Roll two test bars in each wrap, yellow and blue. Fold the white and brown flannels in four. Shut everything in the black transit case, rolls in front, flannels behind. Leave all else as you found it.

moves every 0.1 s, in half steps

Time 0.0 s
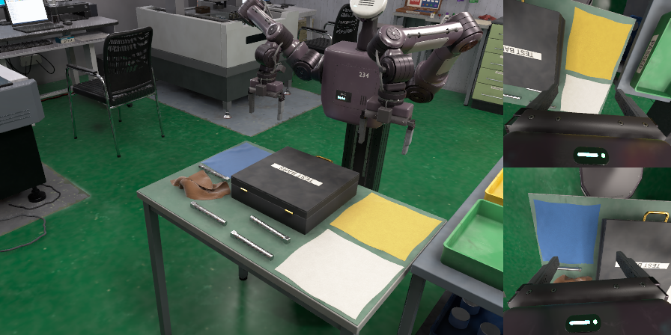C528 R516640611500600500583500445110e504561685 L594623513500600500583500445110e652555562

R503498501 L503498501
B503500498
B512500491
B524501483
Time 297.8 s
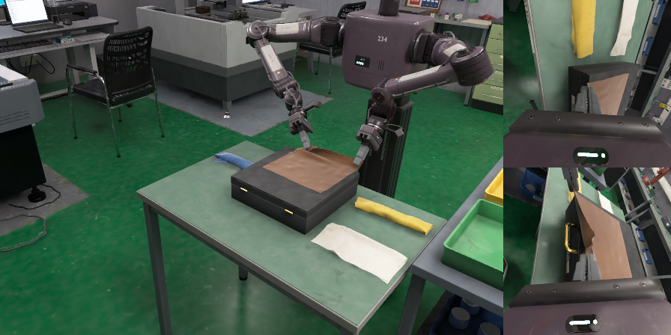C528 R556667598521555419449436443003e510588710 L594668571455575450450433445002e660575550

R499496498500500500510 L499494498500500500510
R496492495500500500518 L496492495500500500518
R496490495 L496492495
R497492497 L499492496
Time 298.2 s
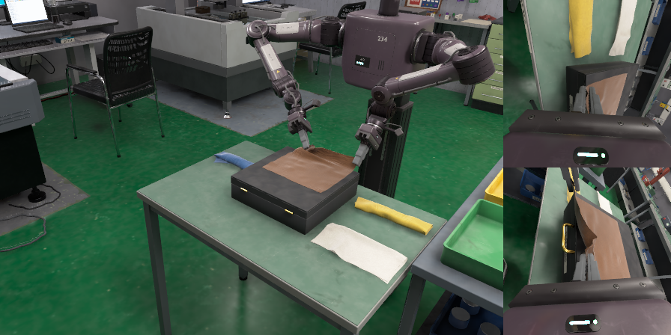C528 R555666596521555419449436443010e510587710 L593667570456575451450434445013e661574550

hold
hold
R502496506 L503496503
R499494511 L504494507
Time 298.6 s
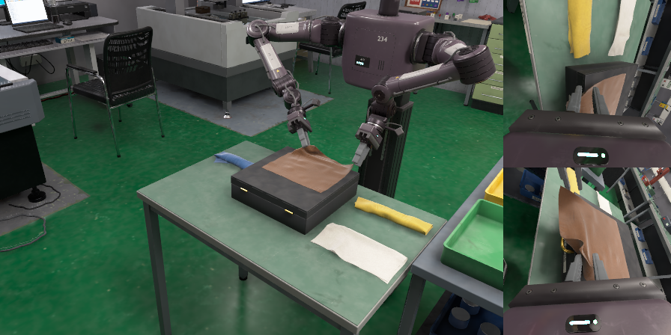C528 R554665597521555419449436443021e510587711 L594666570456575450450433445020e662574550

R497492518 L507490510
R497488524 L511488513
R498484526 L513484515
R497482524 L513484513
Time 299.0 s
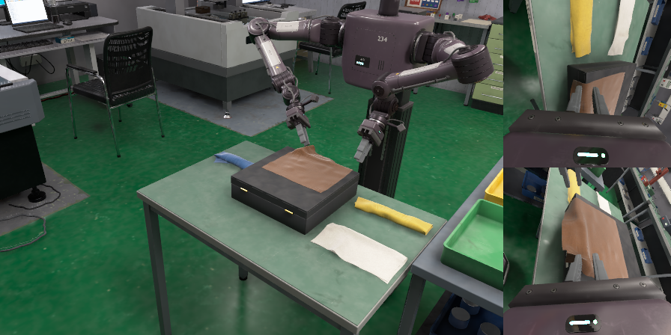C528 R553663602521555419449436443021e511586717 L596664572455575450450433445020e660574550

R496482520 L509482510
R497484516502500499503e509502527 L506482506500500500503
R497482509506502498500e504494518 L503482503503500497500
R493480504513502494507e501486502 L500480500508500493508
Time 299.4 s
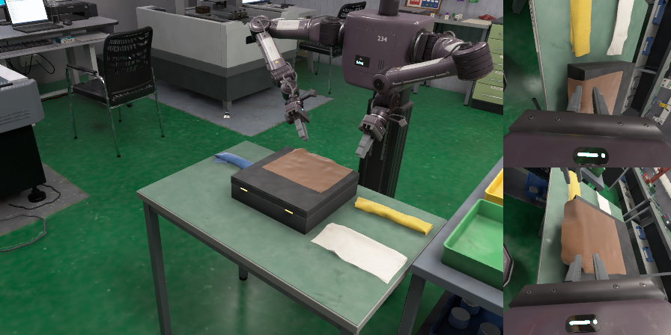C528 R552659605521557421448438441027e513585723 L596660573457576452449435443021e660572550

R492478501522502491500 L499478496513500487500
R492480501532504488505 L496476495516500484506
R492480501536508488500 L496476495520500483500
R491482499535510491500 L496478495520500483500
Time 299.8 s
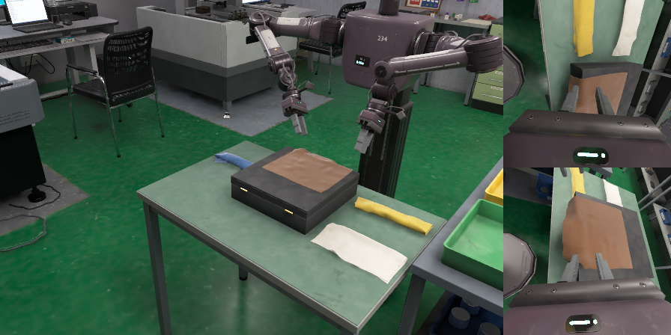C528 R550655605524570433441455432033e512579719 L596656572465585461443448437033e667567551

R494486500529510493500 L497482497515500487500e511484503
R496490501519506494500 L499488498510500491500e505486503
R499494503510504497500 L500494500505500496500
R503496501504502499503 L501496502502500499503
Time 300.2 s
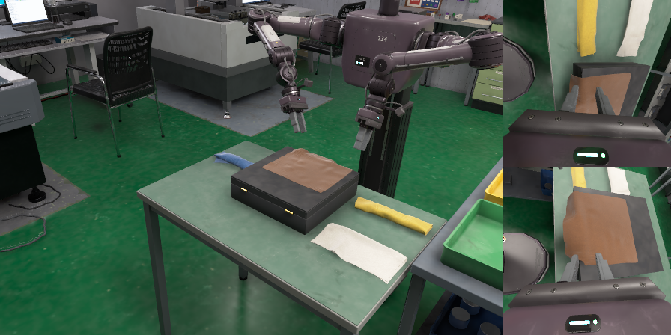C528 R549653605524579443436469430033e510575713 L595653571471590468439457433033e669564551

R503498501
hold
hold
hold
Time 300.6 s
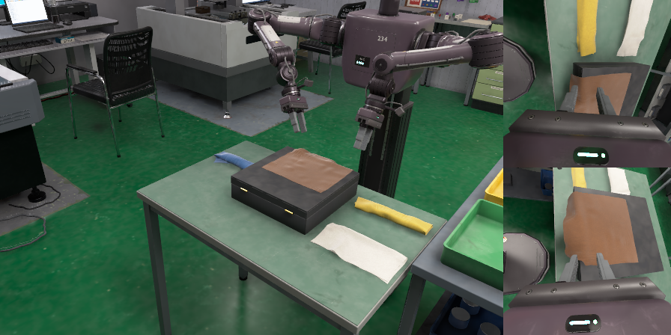C528 R549653605524579444436469430036e510575712 L595653571471590468439457433036e669564551

hold
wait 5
R497498499504504499500
R493494498510508497503
R492492494513512494500
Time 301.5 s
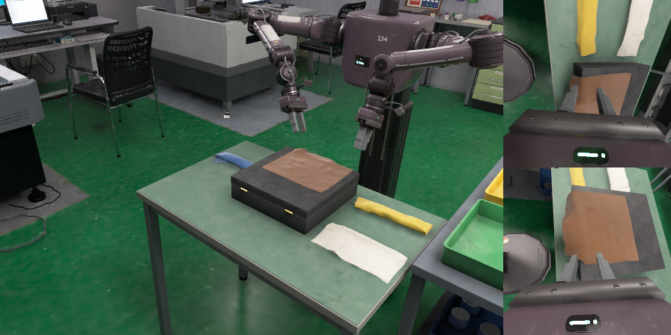C528 R548653604523581446433473431036e510574711 L595653571471590468439457433036e669564551

R494494494515516493504
R492494494515518493500
R492492494515518493500
R492494494517520493500
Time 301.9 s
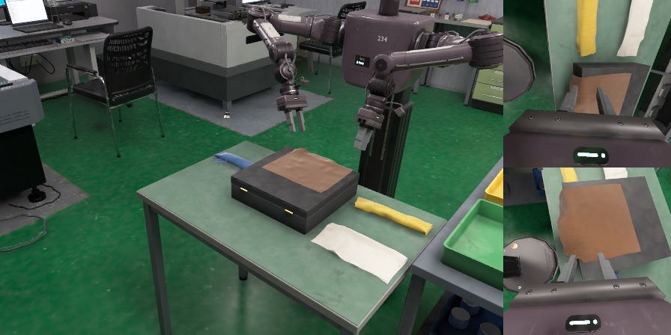C528 R546652603522584451425483437040e510572705 L595653571471590468439457433036e669564551

R492496494515522493500e500484468
R494498496512522492500
R497500497512520492500
R497500497512522492500
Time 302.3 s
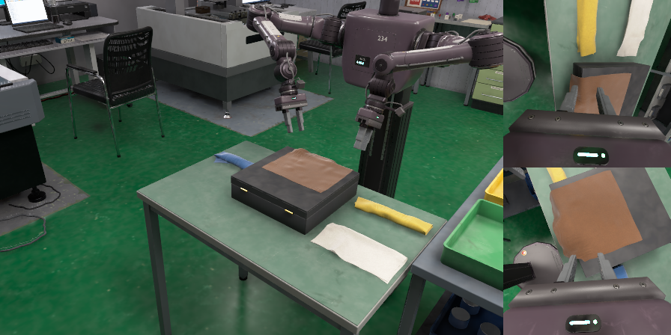C528 R544651601520589458414495450040e510570700 L595653571471590468439457433036e669564551

R497500497512524492500
R497500497512524492500
R496500495512526492503
R497500497512528492500
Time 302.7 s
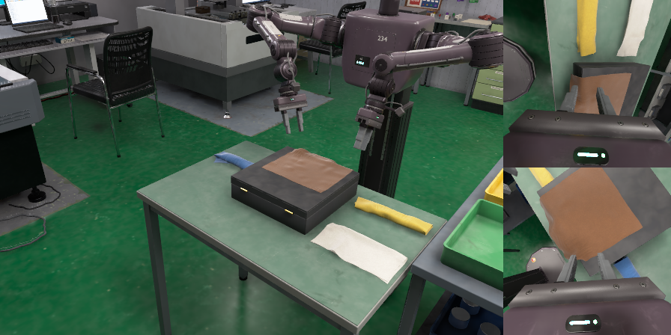C528 R543652600518591463406505467040e510569696 L595653571471590468439457433036e669564551

R497500497514528491500
R497500497512528492500
R499500496513528494500
R499500496513530494500
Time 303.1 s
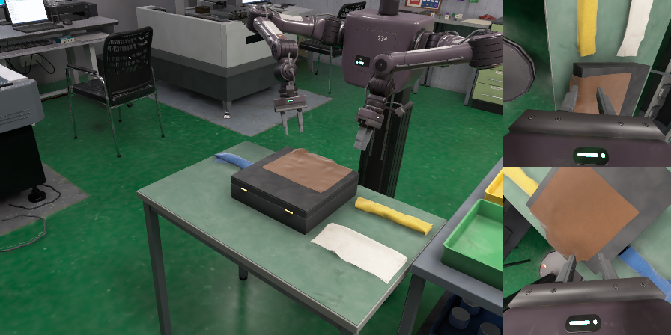C528 R542652599516593468401513489043e510569691 L595653571471590468439457433036e669564551

R499500496512530492500
R497500497510532493500
R499500496511532494500e505496475
R499502496511532494500
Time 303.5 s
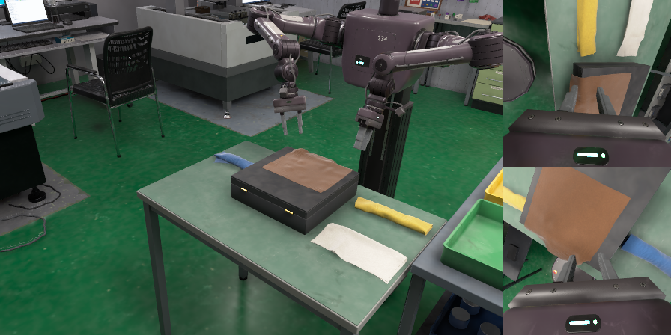C528 R541652598514595473403519515043e511569686 L595653571471590468439457433036e669564551

R499500496511532494500
R499500496511534494500
R501502496511534494500
R501502496511534494500
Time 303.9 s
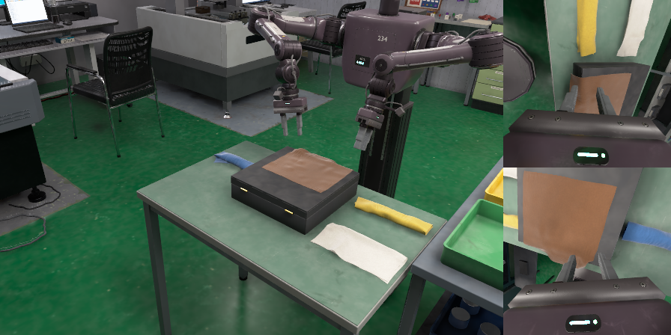C528 R541653597512597478411521540043e512570682 L595653571471590468439457433036e669564551

R499500496511534494500
R499500496509534495500
R501502496509534495500
R501502496510534497500 L498498501502500499500
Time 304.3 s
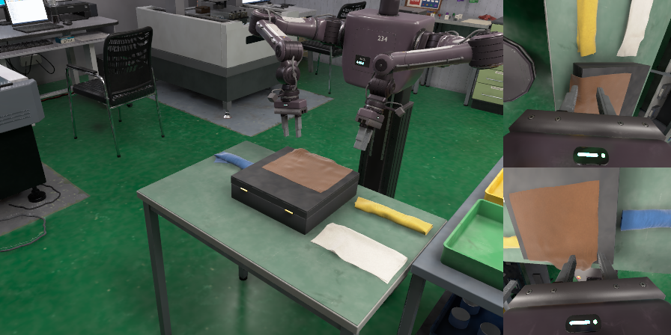C528 R540653595511598482426520564043e513571678 L595653571471590468439457433036e669564551

R501500496510534497500 L497500499
R501500496510536497500e509498476 L495500497503500497500
R501502497510536497500 L492500494504500494503
R499502498508534498500e510492478 L487498492504500494500
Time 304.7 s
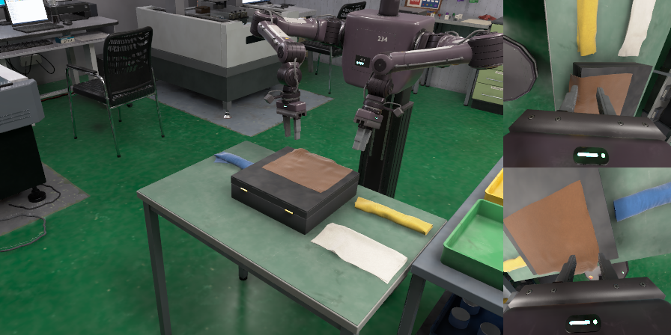C528 R540654594509599487446516583043e514571673 L594653570474592471438461432036e668564551

R501502496508534498500e512484477 L484498490506500494500
R501500496506534500500 L484500490508500493500
R501502497506534500500 L484502488508500493500
R501502496506532498500e512494477 L483500487508500493500
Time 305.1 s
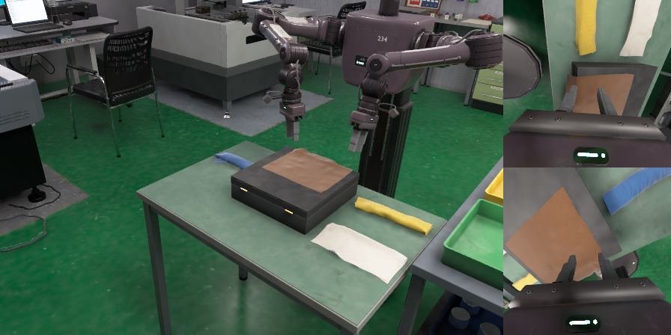C528 R540655593507599490470512595043e516569670 L590654567479595476436468430039e666564551

R501502496506532498500e514486477 L481500485510500493504
R501500496506532500500 L481500487510500491500
R503502497506532500500 L481500487510500491500
R501504497506532500500e512496479 L481500487508500493500
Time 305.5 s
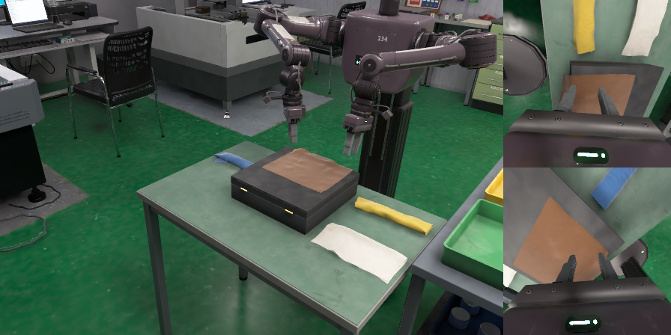C528 R540655591506600493494507600043e518568666 L585654564485598484435478428043e661564552

R501504497504530501500e514488479 L482500489508500493500
R501500496504530501500 L483500493506500494500
R503500495504530501500 L484500495506500494500
R501504497504528501500e513496481 L486502494506500494500e473494507
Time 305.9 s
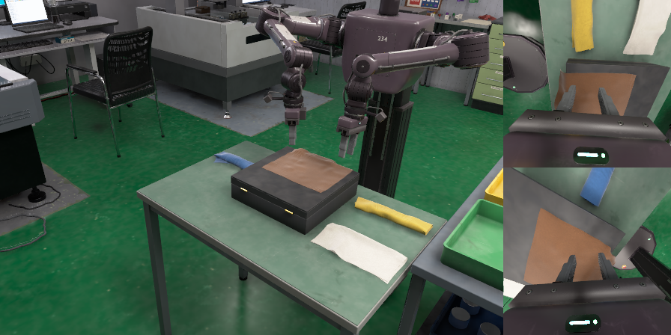C528 R540656590504600496518503598043e520567662 L581654562490599489434486427043e656564552

R501502497503526501500e513484483 L486504494505500496500e473490509
R502500499501516502500
hold
hold
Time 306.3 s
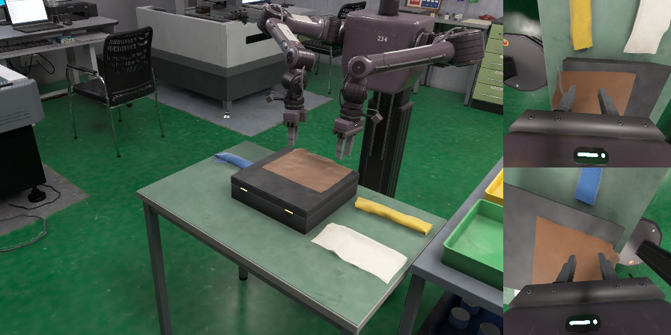C528 R540657589503600497530502595043e522564661 L579655561492599492433489426043e654563553

hold
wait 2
L499500503
R499498503 L499500503499500498500
hold
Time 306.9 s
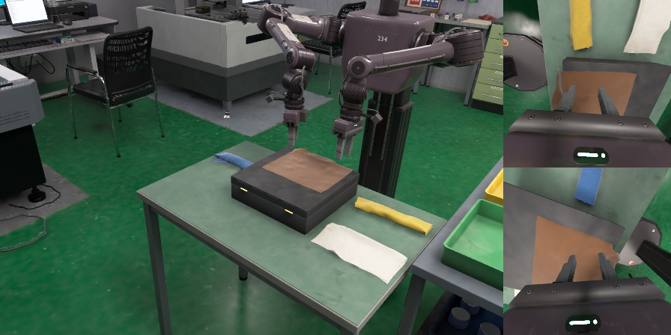C528 R540657589503600497530502595043e522564661 L579655561492599492433489426043e653563553

hold
hold
hold
R502500499502510499500 L494504500504500499500
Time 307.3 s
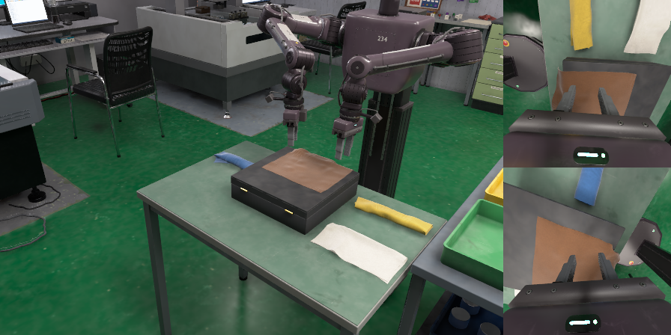C528 R540657589503600497531502595043e522564661 L579655561493599492433489426043e653563553

R501502497503522501500 L485510499505500496500
R503506497503528501500 L480512498504500494500
R503510495503528501500 L481514500504500494500
R503512495503528501500 L481514500505500496500
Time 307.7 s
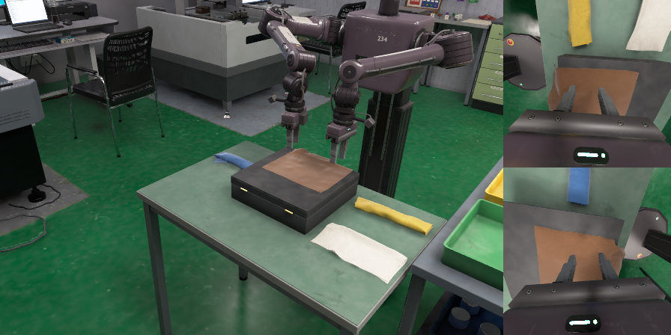C528 R540658588502600498549501587043e523566658 L575659560497600496433495426043e647565554

R504512494503528501500e513502481 L484514501505500496500
R505512496503524501500e517492480 L487512500505500496500
R503512497501522502500e515498481 L490512501503500497500
R503508497501516502500 L492508502
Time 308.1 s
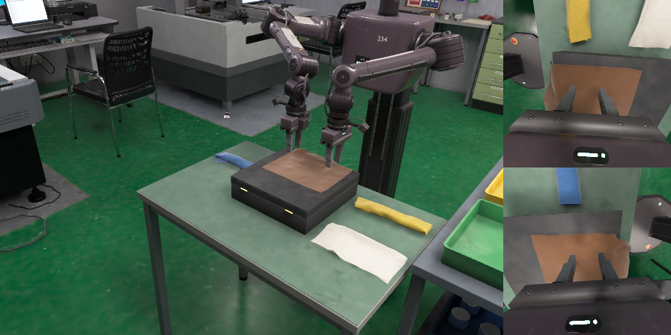C528 R541661586500600500564500577043e525566655 L572662560500600499433499426043e642567556

R502506499501510502500 L494504502502500499500
hold
R503500501500502500500 L501498502
hold
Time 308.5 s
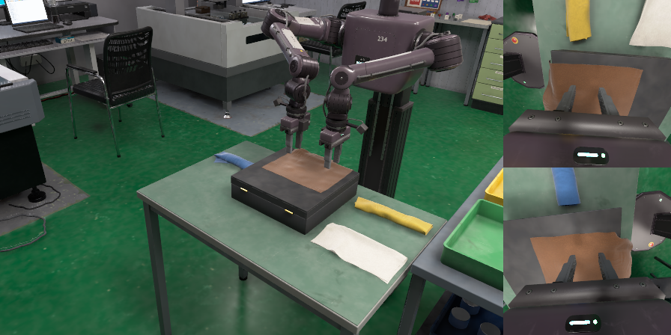C528 R541662586500600500567500574043e526567654 L571662560500600500433500426043e641567556

hold
R501504502 L503506501
R501512502 L503512503
R501518502 L503518503
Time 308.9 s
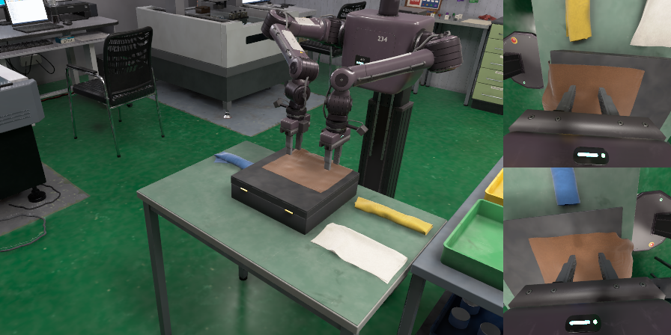C528 R541664586500600500567500574043e526568654 L571664560500600500433500426043e641568556

R503520501 L503518503
R503518501 L503518503
R501516502 L503516503
R501514502 L501514504
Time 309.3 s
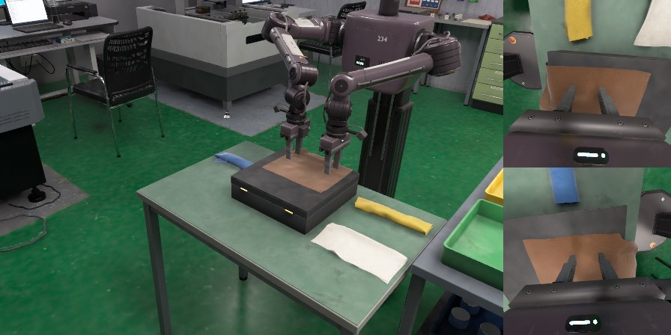C528 R541668586500600500567500574043e526570653 L571668560500600500433500426043e640570556

R501514502 L501514502
R501512502 L501512502
R501510502 L503510501
R501508502 L503508501
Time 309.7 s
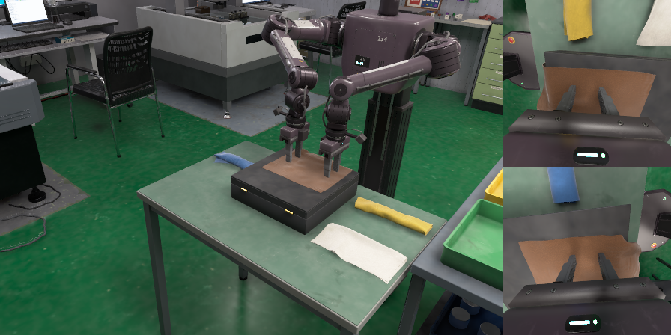C528 R541671586500600500567500574043e526572652 L572671560500600500433500426043e640572556

R501506504 L501506502
hold
L501502502
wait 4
R501502504500500500497 L501502502500500500497
hold
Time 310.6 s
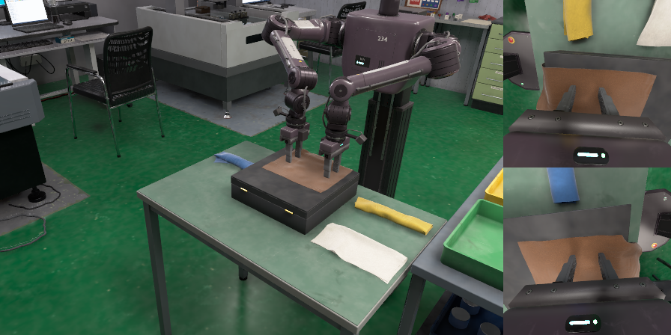C528 R541671586500600500567500574042e526572652 L571671560500600500433500426043e639572556

L501502502498500501497
L501502502498500501497
L501502502500500500500
R501502502
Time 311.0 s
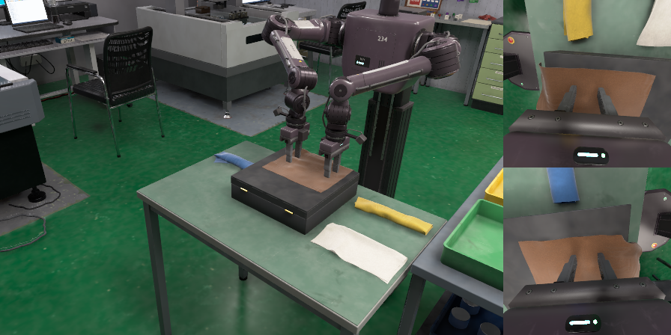C528 R541671586500600500567500574040e526572652 L571671560500600500433500426040e639572556

hold
hold
R501502502500500500496 L501502502500500500495
hold
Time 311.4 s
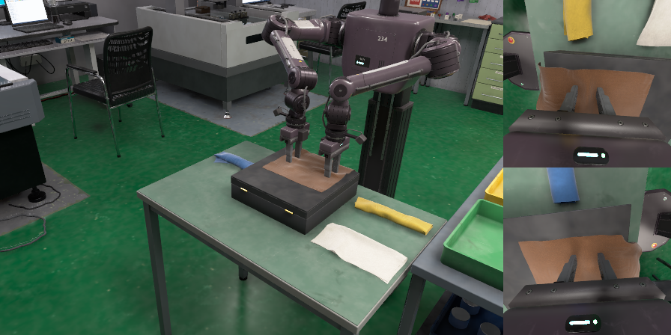C528 R541671586500600500567500574040e526572652 L571671560500600500433500426035e639572556

hold
hold
hold
hold
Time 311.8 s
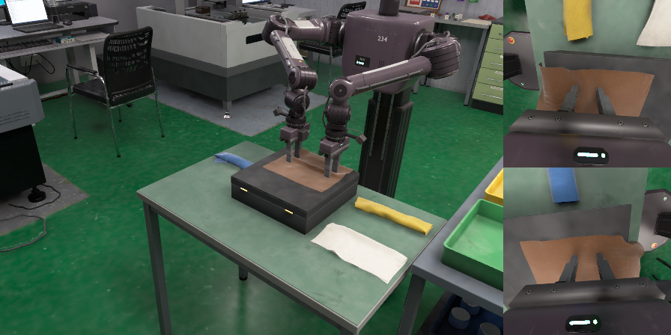C528 R541671586500600500567500574036e526572652 L571671560500600500433500426035e639572556

R501502504500500500496 L501502502500500500496
hold
hold
hold
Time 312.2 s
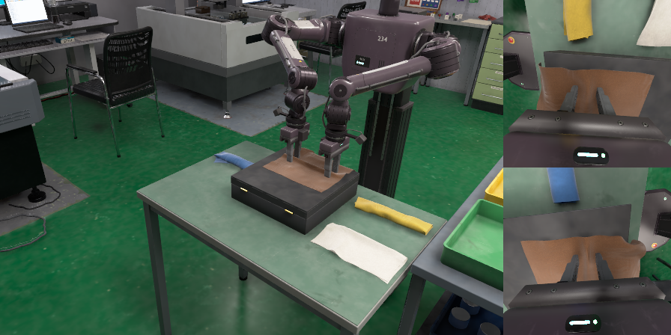C528 R541671586500600500567500574032e526572652 L571671560500600500433500426031e639572556

hold
hold
R501502502500500500496 L503502501500500500496
hold
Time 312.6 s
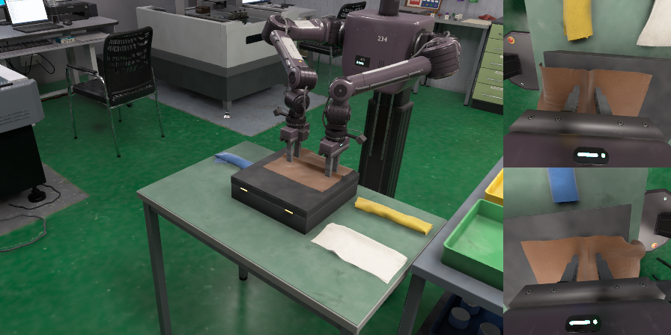C528 R541671586500600500567500574032e526572652 L571671560500600500433500426027e639572556

R501502504500500500496
hold
hold
R501502504500500500495 L501502504500500500496
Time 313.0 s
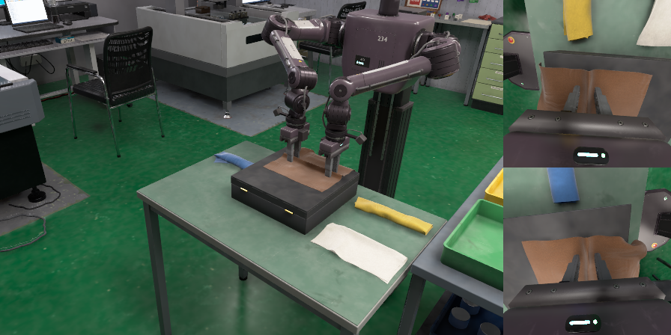C528 R541671586500600500567500574028e526572653 L571671560500600500433500426027e639572556

hold
hold
L503502501
hold
hold
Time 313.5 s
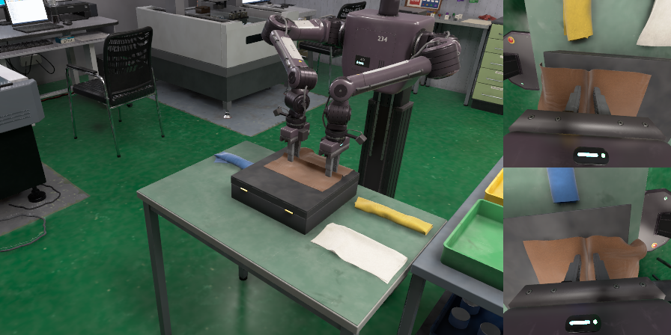C528 R541671586500600500567500574023e526572653 L571671560500600500433500426023e640572556

R501502502500500500497 L501502502500500500496
hold
hold
hold
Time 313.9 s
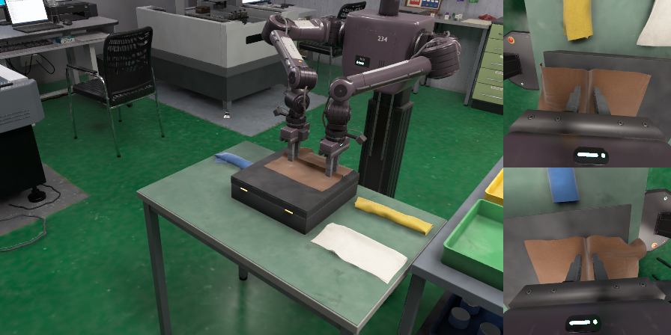C528 R541671586500600500567500574020e526572653 L571671560500600500433500426020e639572556

hold
hold
R501502502500500500495 L503502501500500500496
hold
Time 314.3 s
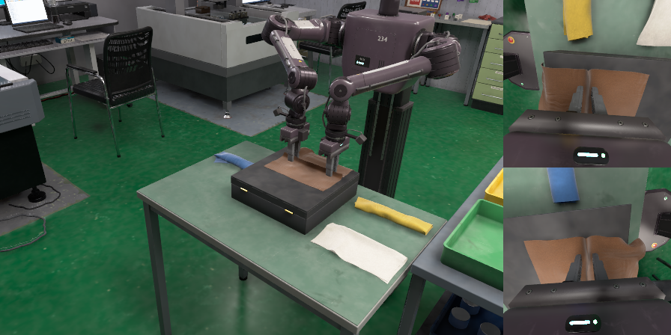C528 R541671586500600500567500574020e526572653 L571671560500600500433500426016e639572556

hold
hold
hold
R501502504
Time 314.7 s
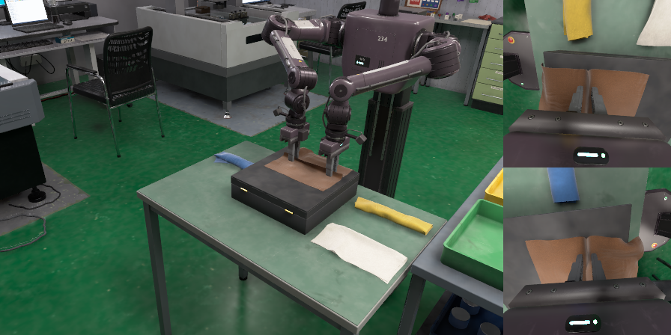C528 R541671586500600500567500574015e526572653 L571671560500600500433500426016e640572556

R501502504500500500496 L503502501500500500496
hold
L501502502500500500496
hold
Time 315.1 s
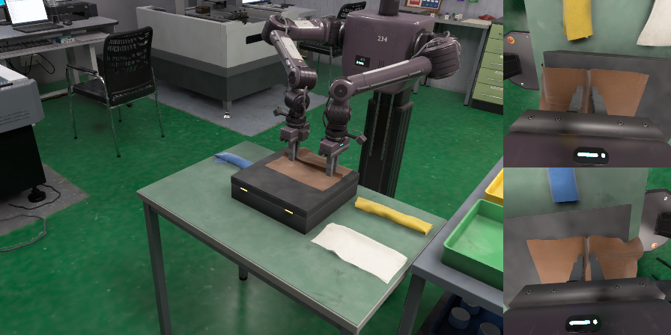C528 R541671586500600499567500575011e526572653 L571671560500600500433500426012e640573556

hold
hold
R501502502502500499497 L503502503498500501497
R501502502502500499506
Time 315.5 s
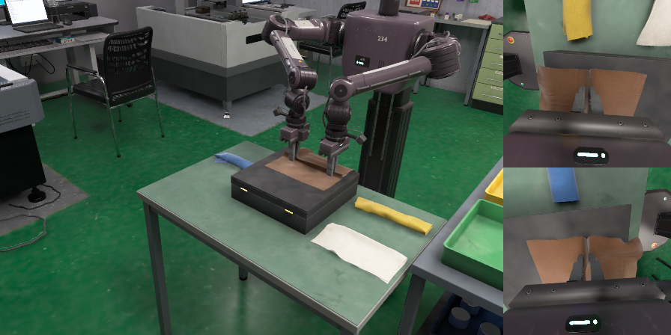C528 R541671586500600500567500575011e526572652 L571671560499600500433499426008e640572556

hold
R501502504500500500490
R501502504500500500497 L503502501501500497497
hold
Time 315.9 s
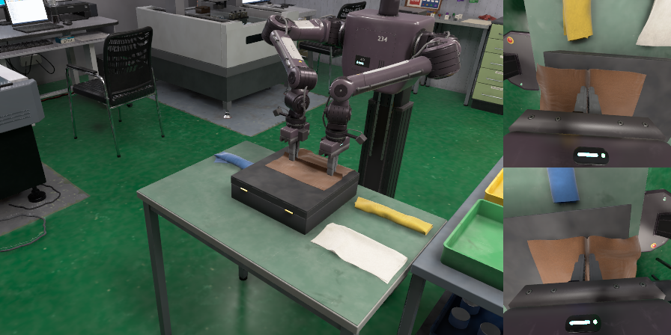C528 R541671586500600500567500575007e526572652 L571671560500600500433500426002e639572556

L501502502500500500505
R501502504500500500505
hold
hold
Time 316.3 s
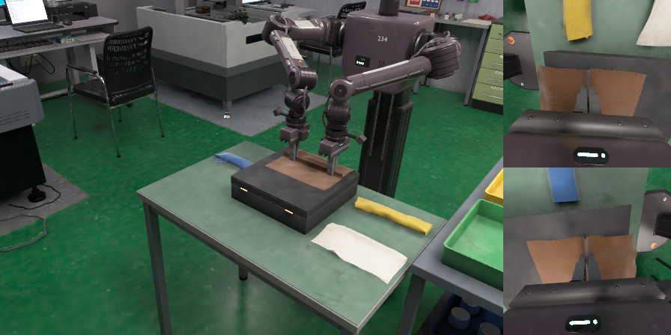C528 R541671586500600500566500575005e526572652 L571671560500600500433500426002e639573556

R501502502500500500497 L503502501500500500497
L503502501500500500497
hold
hold
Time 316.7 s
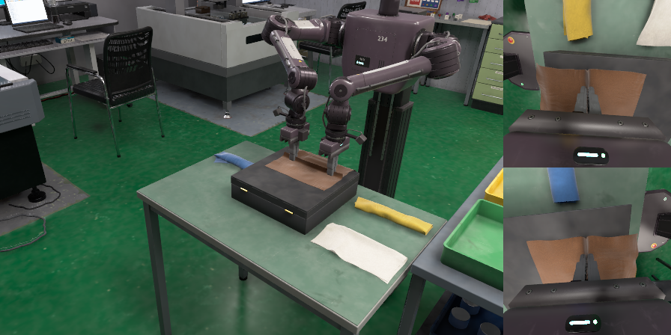C528 R541671586500600500566500575002e526572652 L571671560500600500433500426002e640573556

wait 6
R501500502 L501500502
R498498501 L500498500
R497496499 L497496499
R497494499 L497494497
